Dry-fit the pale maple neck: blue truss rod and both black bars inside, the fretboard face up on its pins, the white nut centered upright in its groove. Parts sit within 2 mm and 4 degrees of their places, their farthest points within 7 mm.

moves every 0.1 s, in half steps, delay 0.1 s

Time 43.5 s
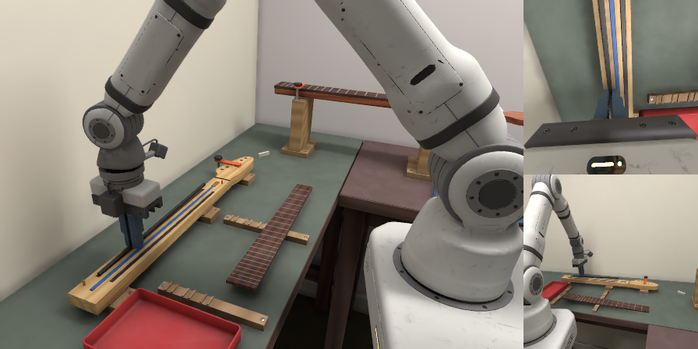C525 R446604389502600503592500461005e506478374

R496500498
R499502498498500501500
R500502497
R502502496498502501500
R500500497497500502500
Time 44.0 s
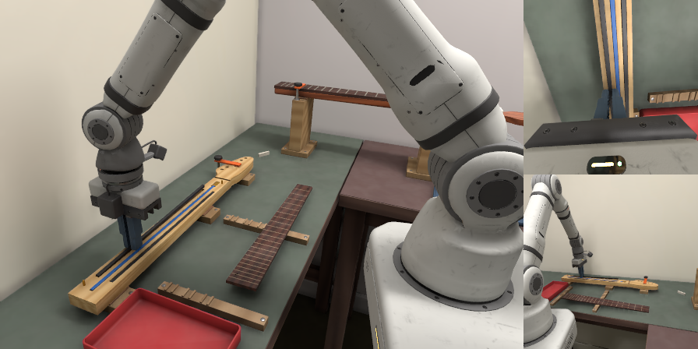C525 R445605388501600502592500461005e506478374

R500502500
R500502500496500501500
hold
hold
R501502502500500500510
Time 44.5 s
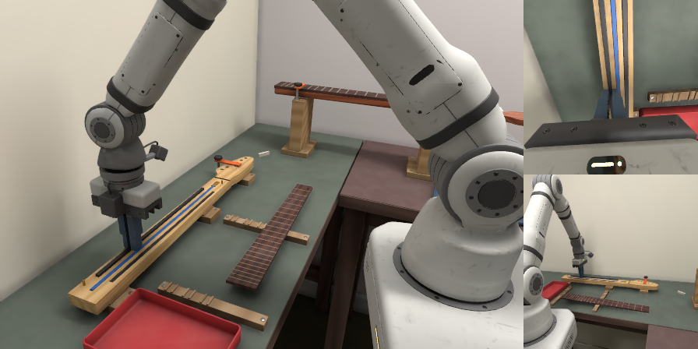C525 R445605388500600500592500462005e506478375

R501502502500500500509
hold
hold
R502502499
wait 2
R506484501
